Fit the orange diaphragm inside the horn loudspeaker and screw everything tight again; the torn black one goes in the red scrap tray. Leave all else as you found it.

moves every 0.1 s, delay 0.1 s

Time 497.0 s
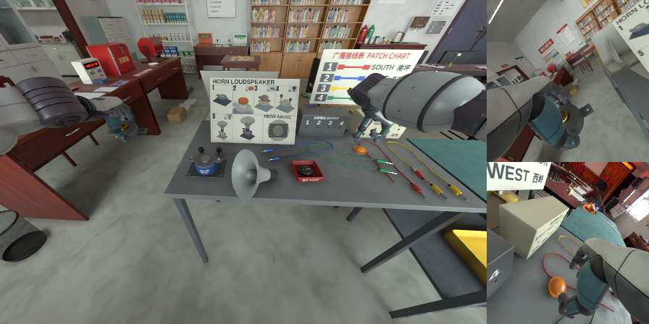C541 R640601402500600500600500496040t522517645i522599647m509554593e630534289 L392575387489593535516536408067t522486653i530399655m506398655e328534253

R500523500e498509503
R500522500
R500518500
R500514500
R500510500
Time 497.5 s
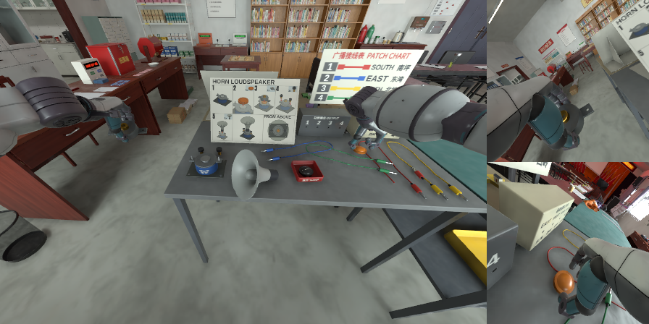C541 R640612402500600500600500496040t522517645i522599647m509554593e630538290 L392575387489593535516536408067t522486653i530399655m506398655e328534253

R500507500
R500504500
hold
R500504500
hold
Rt501502497i501498497
R500506500t502505492i502495492
R500508500t502505492i502495492
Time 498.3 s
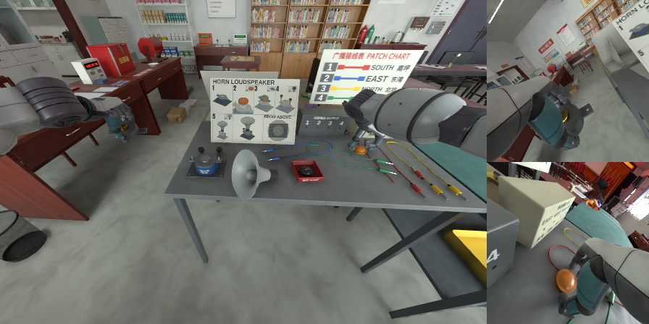C541 R640613402500600501600500496039t522517644i522599646m509554593e629539291 L392575387489593535516536408067t522486653i530399655m506398655e328534253

R500507500t501505492i501496492
R500504500t500503497i500498498
R500503500t500501502i500497501m500500499
R500502500t500503503i500495502m500500496
Rt500506502i501493501
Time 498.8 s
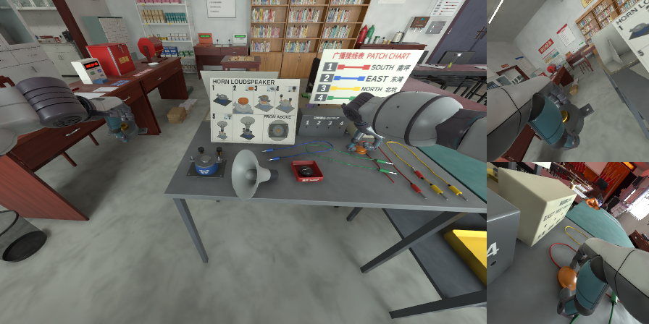C541 R641616402500600500600500496031t524523636i524594637m509554593e629541291 L392575387489593535516536408067t522486653i530399655m506398655e328534253

Ri501493499m500500496
R500503500t500507498i501492497m500500496
R500502500m500500496
R500500500
R500496500m500500496
